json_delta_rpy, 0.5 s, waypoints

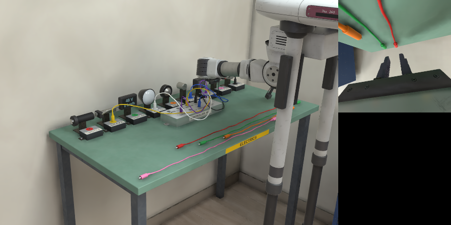R 501 -521 66, 0 -82 -57, 100 0 0, 26. Base. Camera -553 1283 732, 68 -63 -37, -67 -74 1

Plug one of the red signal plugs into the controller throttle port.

{"arm": {"position": {"x": 7.4, "y": -50.6, "z": -52.7}, "rotation": {"roll": 0.5, "pitch": 0.0, "yaw": 0.2}}}
